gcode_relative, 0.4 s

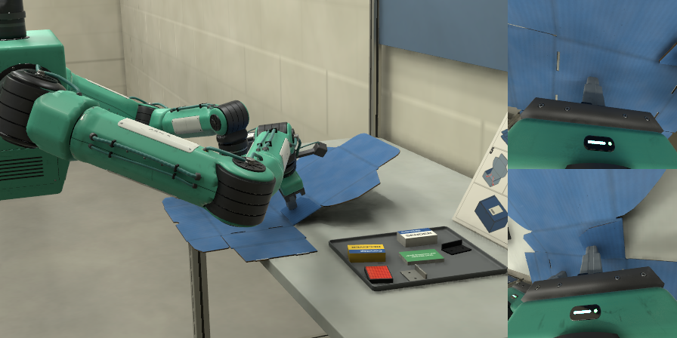R 627 -43 38, 32 45 -84, 10 -89 -44, 0. L 547 81 16, 12 1 -99, 3 -100 -1, 0. Base. Camera 35 -1687 602, 28 92 -27, 95 -30 -3

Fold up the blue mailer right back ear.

T1 G91 G1 X-4.9 Y-5.6 Z6.7 A0.0 B0.0 C0.0 S0.5
